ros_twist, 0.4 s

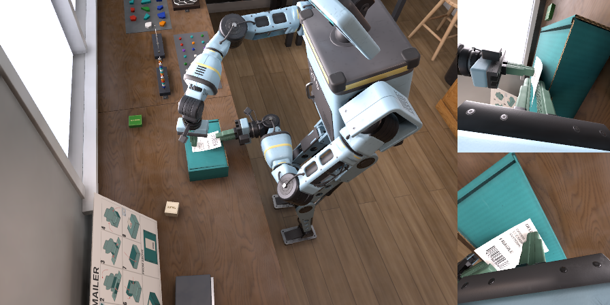R 550 -11 87, 0 0 -100, 96 -27 0, 0. L 452 -18 95, 99 -2 -17, -17 0 -99, 12. Base. Camera 599 837 1252, -12 -55 -82, -98 18 3

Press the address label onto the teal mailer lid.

right_twist: {linear: {x: 0.000, y: 0.000, z: 0.000}, angular: {x: 0.00, y: 0.00, z: 0.00}}
right_gripper: {position: 0.000}
left_twist: {linear: {x: -0.026, y: 0.001, z: 0.008}, angular: {x: 0.00, y: 0.00, z: 0.00}}
left_gripper: {position: 0.012}
cmd_vel: {linear: {x: 0.000, y: 0.000}, angular: {z: 0.000}}
